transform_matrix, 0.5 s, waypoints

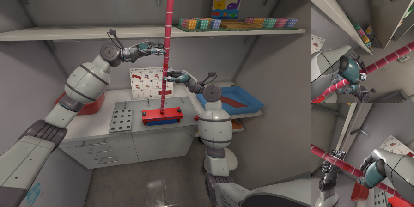R 633 -144 1274, 18 98 1, 98 -18 -1, 18, tips 22 37 153, 31 76 154, 6 77 154. L 639 -125 1406, -54 -84 -1, -84 54 1, 16, tips 21 -38 153, 30 -74 154, 6 -75 154. Base. Head -8 42. Camera 116 -11 1551, 74 -10 -67, -14 -99 0
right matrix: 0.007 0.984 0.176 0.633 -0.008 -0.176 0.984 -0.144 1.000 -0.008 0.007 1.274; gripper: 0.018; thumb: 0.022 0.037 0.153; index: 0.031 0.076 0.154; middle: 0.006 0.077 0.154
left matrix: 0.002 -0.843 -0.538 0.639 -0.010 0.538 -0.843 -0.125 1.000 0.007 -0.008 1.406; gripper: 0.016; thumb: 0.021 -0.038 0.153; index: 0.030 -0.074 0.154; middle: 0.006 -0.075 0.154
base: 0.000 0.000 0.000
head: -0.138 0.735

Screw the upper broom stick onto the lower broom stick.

right matrix: 0.009 0.985 0.171 0.634 -0.005 -0.171 0.985 -0.143 1.000 -0.010 0.003 1.272; gripper: 0.004; thumb: 0.023 0.072 0.140; index: 0.029 0.054 0.146; middle: 0.007 0.068 0.151
left matrix: 0.001 -0.832 -0.555 0.639 -0.011 0.555 -0.832 -0.125 1.000 0.007 -0.009 1.406; gripper: 0.001; thumb: 0.025 -0.073 0.139; index: 0.029 -0.054 0.147; middle: 0.006 -0.066 0.150
